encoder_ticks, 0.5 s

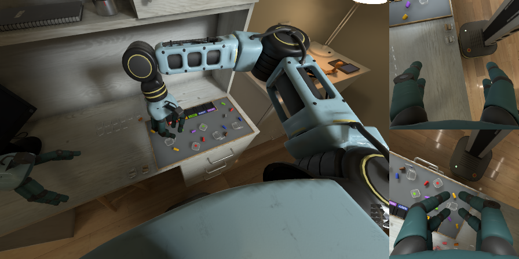R joints 99 23 -92 103 110 -99 -35, 364 -45 194, -24 -11 -97, -43 90 0, 13, tips 19 -14 130, 19 15 130, -19 15 130, -19 -15 130. L joints 115 94 -115 123 -67 83 -162, 347 295 163, -7 -42 -90, -99 17 -1, 112, tips 19 66 131, 19 -66 131, -19 -66 131, -19 66 131. Torso joints 626. Base. Head -22 57. Camera 118 -25 563, 50 -20 -84, -37 -93 0
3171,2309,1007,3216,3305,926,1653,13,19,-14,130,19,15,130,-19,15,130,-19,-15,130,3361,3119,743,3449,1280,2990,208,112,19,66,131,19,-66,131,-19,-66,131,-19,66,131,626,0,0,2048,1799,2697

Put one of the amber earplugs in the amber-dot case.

3113,2308,965,3222,3238,976,1647,19,19,-18,131,19,17,132,-19,17,132,-19,-18,131,3361,3118,744,3449,1279,2990,210,112,19,66,131,19,-66,131,-19,-66,131,-19,66,131,626,0,0,2048,1799,2697
